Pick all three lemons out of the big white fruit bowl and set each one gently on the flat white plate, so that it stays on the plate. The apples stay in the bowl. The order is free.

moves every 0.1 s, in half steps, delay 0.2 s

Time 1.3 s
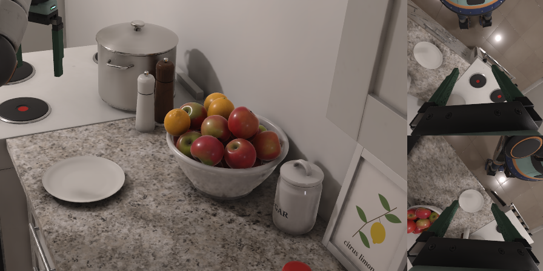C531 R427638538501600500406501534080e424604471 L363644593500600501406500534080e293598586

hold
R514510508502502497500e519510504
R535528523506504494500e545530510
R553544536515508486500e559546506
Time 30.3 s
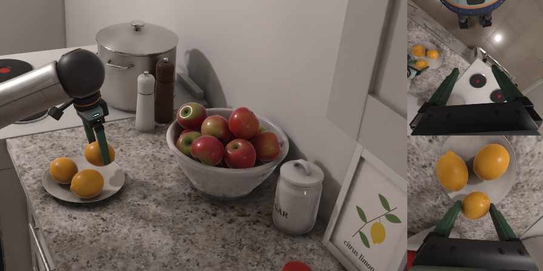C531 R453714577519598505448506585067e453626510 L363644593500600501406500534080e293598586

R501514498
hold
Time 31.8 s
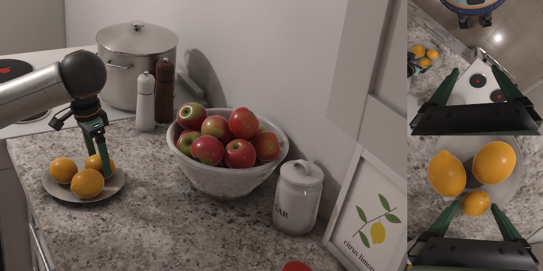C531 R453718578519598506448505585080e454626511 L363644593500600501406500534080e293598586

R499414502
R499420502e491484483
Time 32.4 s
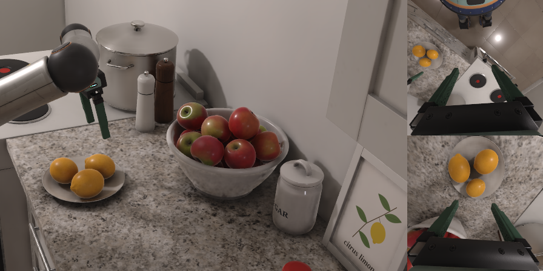C531 R452692578519598506448505585080e450620505 L363644593500600501406500534080e293598586

hold
hold
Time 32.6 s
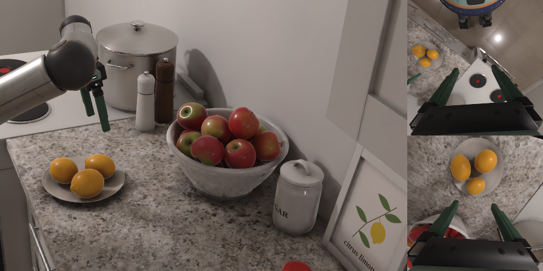C531 R452689578519598506448505585080e450619504 L363644593500600501406500534080e293598586

hold
hold
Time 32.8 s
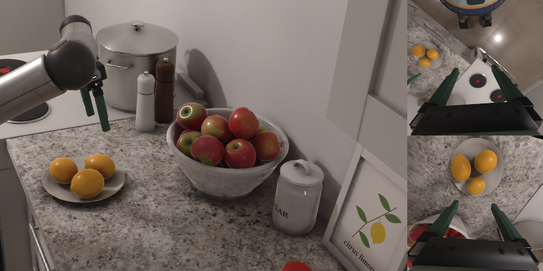C531 R452689578519598505448505585080e450619504 L363644593500600501406500534080e293598586

hold
hold
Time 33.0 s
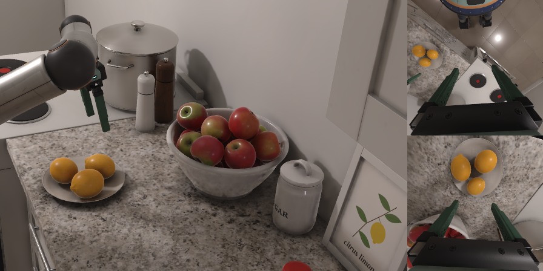C531 R452689578519598505448505585080e450619504 L363644593500600501406500534080e293598586

hold
hold
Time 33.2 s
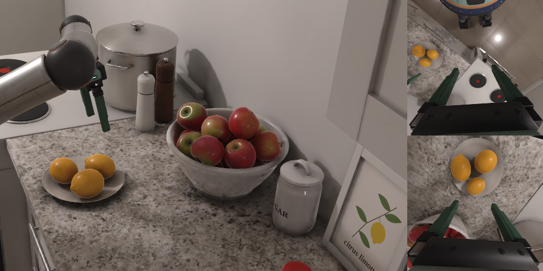C531 R452689578519598505448505585080e450619504 L363644593500600501406500534080e293598586

hold
hold
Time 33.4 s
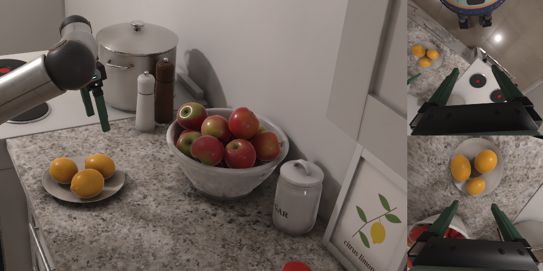C531 R452689578519598505448505585080e450619504 L363644593500600501406500534080e293598586

done
